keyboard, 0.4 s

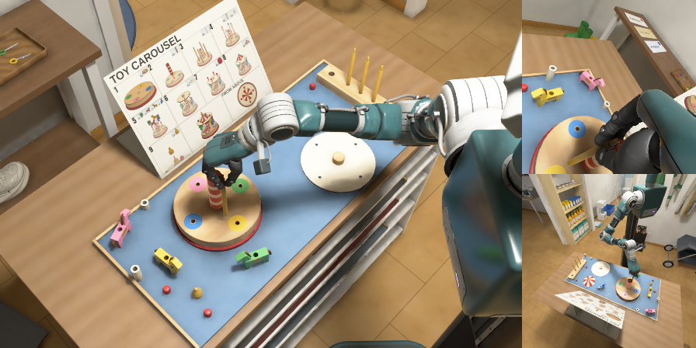R -74 984 654, -2 100 -6, -100 -2 10, 1, tips 15 37 124, 24 51 126, 6 56 126, -10 41 61, -21 40 55. Base. Camera 1193, 1 83 56, 100 -1 0

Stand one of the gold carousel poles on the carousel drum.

> a62 f10 s4 q10 x1 middle 0 -2 -1 little 0 0 -1
